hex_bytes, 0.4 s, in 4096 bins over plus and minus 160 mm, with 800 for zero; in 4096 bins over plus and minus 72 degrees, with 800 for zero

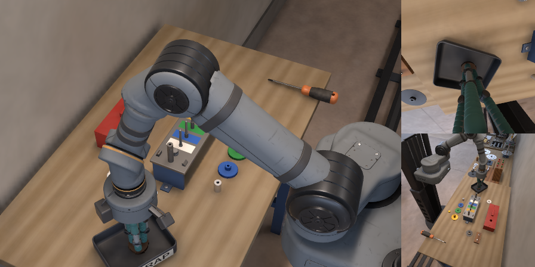R -132 1031 621, 0 100 0, -8 0 100, 11. Base. Camera 1059, 0 74 67, 100 0 0

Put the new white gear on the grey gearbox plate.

7FF80280A8017FC800CF1800800800
